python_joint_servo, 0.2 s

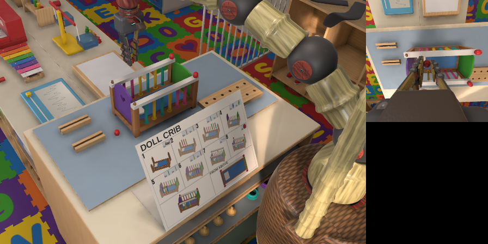R joints -18 51 11 45 0 73 12, 799 245 254, 1 0 -100, 9 -100 0, 19. Torso joints 231. Base. Camera -225 736 1037, 58 -42 -70, -55 -84 5
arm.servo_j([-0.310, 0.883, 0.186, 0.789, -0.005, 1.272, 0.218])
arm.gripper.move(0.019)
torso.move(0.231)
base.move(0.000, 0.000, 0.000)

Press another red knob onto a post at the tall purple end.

arm.servo_j([-0.363, 0.968, 0.144, 0.701, -0.001, 1.314, 0.270])
arm.gripper.move(0.000)
